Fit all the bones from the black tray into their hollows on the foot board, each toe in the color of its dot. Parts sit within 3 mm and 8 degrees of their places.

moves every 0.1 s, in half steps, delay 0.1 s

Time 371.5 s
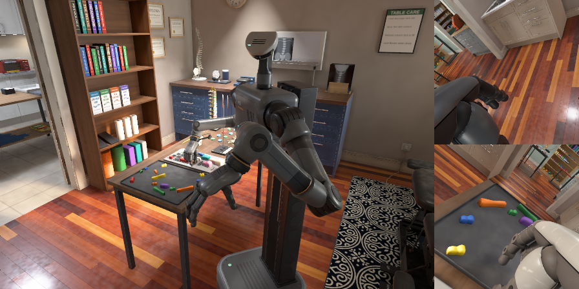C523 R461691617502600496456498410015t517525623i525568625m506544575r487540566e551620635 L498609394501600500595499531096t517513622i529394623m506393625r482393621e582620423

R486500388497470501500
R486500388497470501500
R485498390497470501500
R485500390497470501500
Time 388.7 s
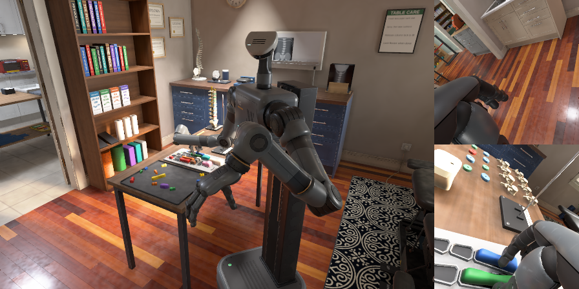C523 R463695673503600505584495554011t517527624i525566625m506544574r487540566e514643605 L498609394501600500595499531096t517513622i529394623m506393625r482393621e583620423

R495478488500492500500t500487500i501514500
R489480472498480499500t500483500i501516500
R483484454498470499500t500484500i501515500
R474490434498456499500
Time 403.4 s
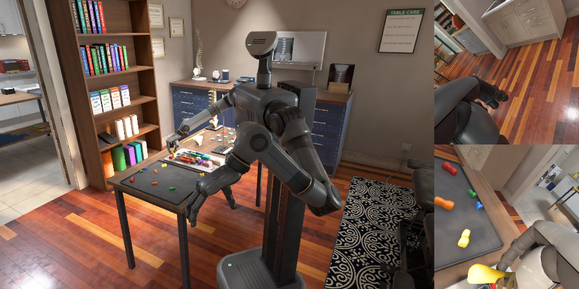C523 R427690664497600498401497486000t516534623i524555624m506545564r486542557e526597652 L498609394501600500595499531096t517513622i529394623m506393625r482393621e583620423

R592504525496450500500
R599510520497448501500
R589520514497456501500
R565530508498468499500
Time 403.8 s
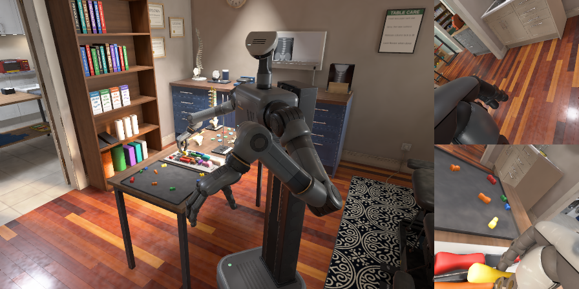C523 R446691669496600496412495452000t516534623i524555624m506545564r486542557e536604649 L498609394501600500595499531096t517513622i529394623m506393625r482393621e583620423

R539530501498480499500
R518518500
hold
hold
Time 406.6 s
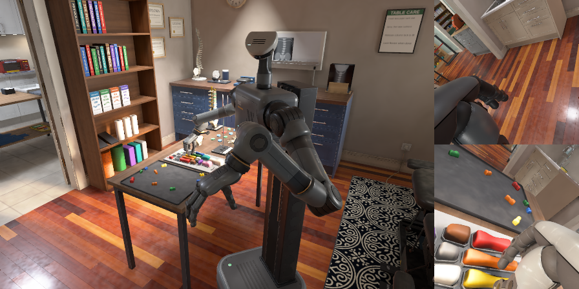C523 R453695669497600497418496443006t517530624i525562625m506544574r487540566e538605648 L498609394501600500595499531096t517513622i529394623m506393625r482393621e583620423

R490482488500504500500t500495500r500500501
R475482474500506500500
R459486460500512500500
R441494442500516500500
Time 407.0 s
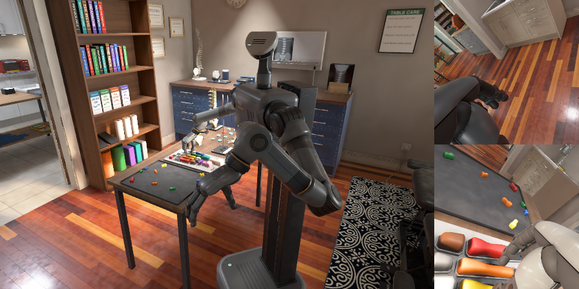C523 R449692665497600497416496446014t517525624i525567625m506544575r487540567e539602649 L498609394501600500595499531096t517513622i529394623m506393625r482393621e583620423

R428498429500520500500e469482509
R421498421497522501500e454478511
R421500421499524502500e444478510
R422500422499524502500e445492502
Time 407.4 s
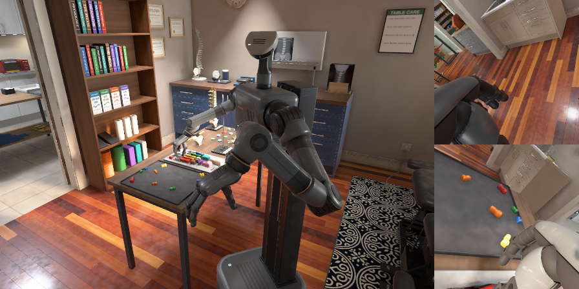C523 R433692650497600497408496460014t517525624i525568625m506544575r487540567e529598651 L498609394501600500595499531096t517513622i529394623m506393625r482393621e583620423

R422498422497522501500e457528488
R422498419497522501500e470570470
R422502422499524502500
R427506426499522502500
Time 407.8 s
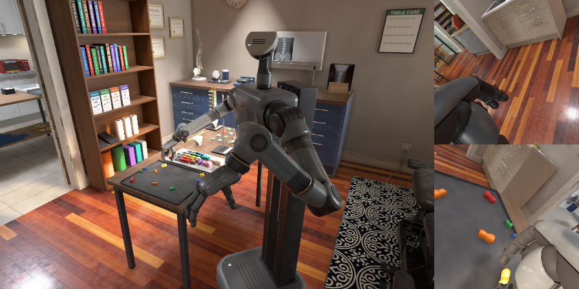C523 R416692633496600497403496476014t517525624i525568625m506544575r487540567e521610646 L498609394501600500595499531096t517513622i529394623m506393625r482393621e582620423

R435510437499520502500
R453520455500514500500
R472524471500508500500
R488516488
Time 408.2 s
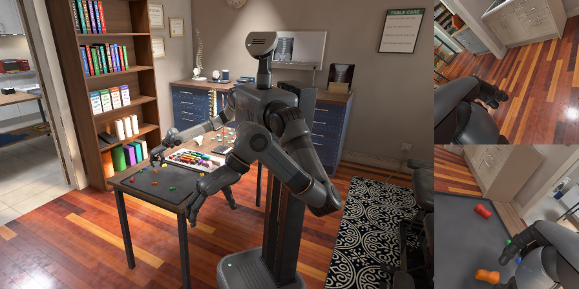C523 R404695621496600497401496488014t517525624i525568625m506544575r487540567e514622636 L498609394501600500595499531096t517513622i529394623m506393625r482393621e582620423

R497506496
hold
hold
hold
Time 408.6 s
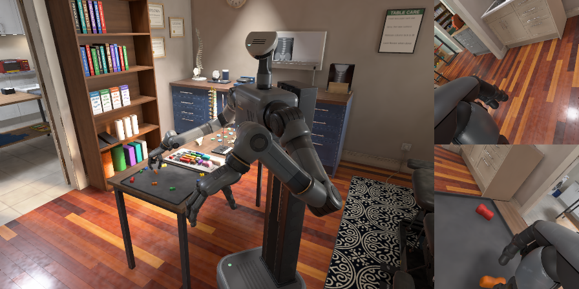C523 R403696619496600497401495489014t517525624i525568625m506544575r487540567e514623635 L498609394501600500595499531096t517513622i529394623m506393625r482393621e582620423

hold
R499500502
R500500504
hold
hold
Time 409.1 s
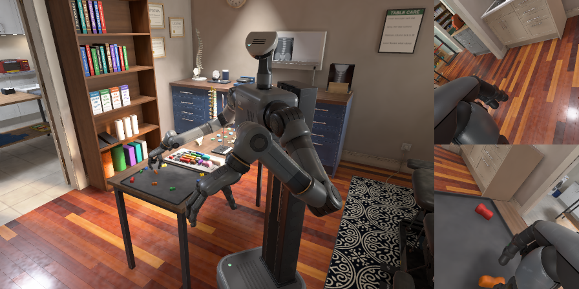C523 R403696620495600497401495489014t517525624i525568625m506544575r487540567e514623635 L498609394501600500595499531096t517513622i529394623m506393625r482393621e582620423

hold
R501514498t500507499i499496500
R501526498502502501500
R500528500t500506500i499496500
R500522500t500504500i499495500
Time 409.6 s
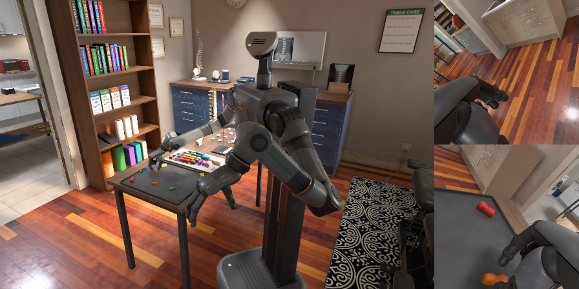C523 R403700620495600497401495490007t517531623i525564625m506544575r487540567e513625633 L498609394501600500595499531096t517513622i529394623m506393625r482393621e582620423

R500512500t500503500
R500504500t500504500i499495500
Rt500504500i499495500
Rt500504500i499495500
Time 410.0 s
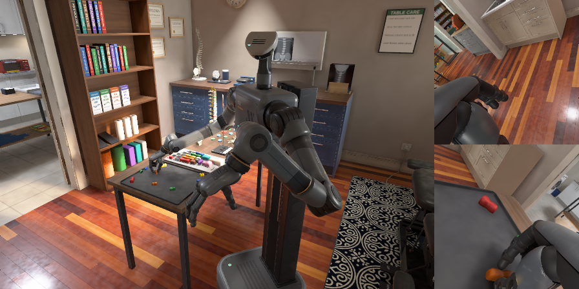C523 R403702620495600498401495490001t517534624i525559625m506544575r487540567e513626632 L498609394501600500595499531096t517513622i529394623m506393625r482393621e582620423

Rt501502499i500498499
Rt501505498i500494497m500500499r500500498
R500492500t501509497i499491496m500500497r500500497
R502482501500502500500t501510497
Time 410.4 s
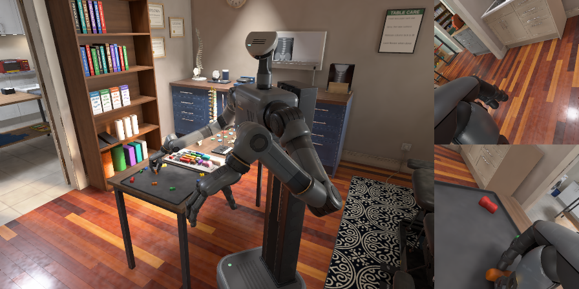C523 R403702620495600498401495490000t517535623i524557625m506544574r487540566e513625633 L498609394501600500595499531096t517513622i529394623m506393625r482393621e582620423

R504470506500508500500i499491497m500500497r500500497
R507464512498518499500m500500497r500500497
R514464522499532497500m500500497r500500497
R519472534499548497500t503510497m500500497r500500497
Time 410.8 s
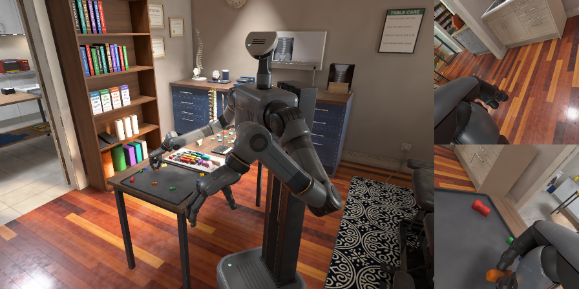C523 R404696622495600497400495500000t516536623i524557624m506544570r487540562e517626633 L498609394501600500595499531096t517513622i529394623m506393625r482393621e582620423

R525482544499562497500
R529490550499572497500m500500497r500501497
R530496553500576496500
R530500553502576496500
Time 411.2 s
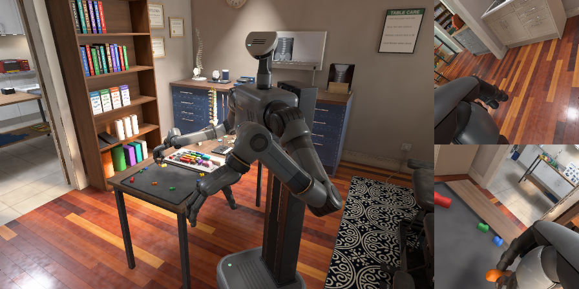C523 R410692632496600498411498546000t516536623i524557625m506544567r487541559e523635624 L498609394501600500595499531096t517513622i529394623m506393625r482393621e582620423

R530502553502576496500m500500497r500501499e490524462
R530502553502576496500e479518465
R530500553502576496500e470514465
R529500550504576497500e463510466
